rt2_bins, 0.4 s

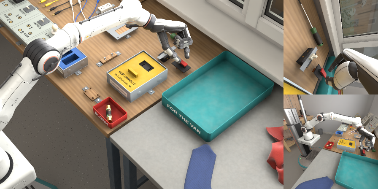R 903 -141 81, -4 -68 -73, 99 -10 5, 8, tips 21 45 177, 22 88 179, 9 61 105, -14 57 94, -30 56 85. Base. Camera -127 -1044 1394, 44 49 -75, 75 -67 0

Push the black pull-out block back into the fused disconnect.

0 129 128 110 128 128 128 239 128 128 128 128 128 128 128 128 128 128 128 128 128 128 128 128 128 128
